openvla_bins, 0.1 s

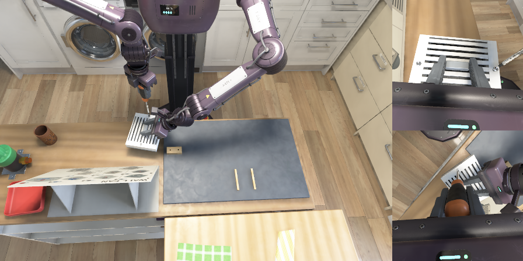R -196 -145 928, -4 49 87, 78 56 -28, 29. L -212 -9 1023, -79 19 58, 15 -86 49, 39. Base. Camera 1000, 4 -49 -87

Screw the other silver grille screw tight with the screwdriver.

128 128 128 128 128 128 0 128 128 128 128 128 128 69 128 128 128
